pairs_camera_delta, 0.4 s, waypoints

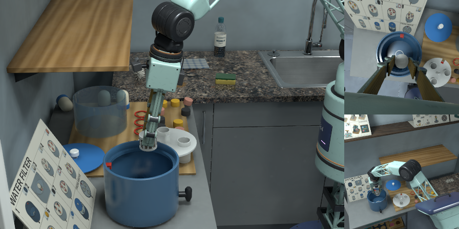R -67 53 1476, -21 88 44, -5 -46 89, 50. Camera 946, 0 -90 -45

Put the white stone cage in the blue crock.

position x=-21 y=+128 z=+50 rotation rx=-0.8 ry=-0.3 rz=+0.3 grip=-14
